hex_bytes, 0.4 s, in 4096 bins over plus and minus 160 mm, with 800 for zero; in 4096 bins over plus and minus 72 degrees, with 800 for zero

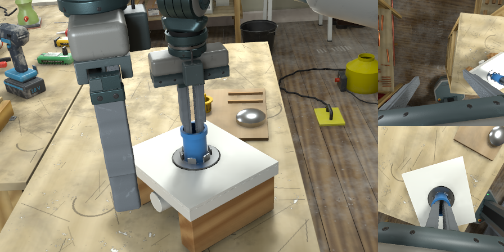R -26 457 762, 0 100 0, 98 0 21, 10. L -94 282 434, 0 100 0, -18 0 98, 128. Base. Camera 613, -4 50 87, 100 8 0

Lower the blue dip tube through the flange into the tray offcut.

7FD8029A0800800800E0E8007FE800800800800000800800800
